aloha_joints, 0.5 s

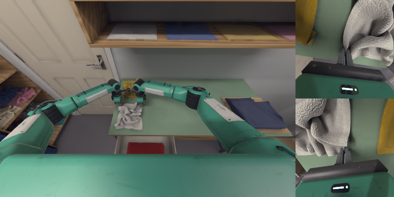R joints 65 3 -91 62 76 -81 -32, 591 58 834, -15 -1 -99, 99 5 -15, 5. L joints 54 36 -73 81 69 -86 -40, 596 231 834, -15 -2 -99, -98 -13 15, 4. Torso joints 743. Base. Head 0 52. Camera 132 1 1527, 61 0 -79, 0 -100 0
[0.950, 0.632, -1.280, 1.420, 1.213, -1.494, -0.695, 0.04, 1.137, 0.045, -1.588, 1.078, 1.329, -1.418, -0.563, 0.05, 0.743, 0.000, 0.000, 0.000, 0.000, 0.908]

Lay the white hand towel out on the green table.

[0.991, 0.725, -1.243, 1.644, 1.236, -1.590, -0.619, 0.00, 1.206, 0.158, -1.544, 1.353, 1.331, -1.511, -0.403, 0.00, 0.743, 0.000, 0.000, 0.000, 0.001, 0.907]
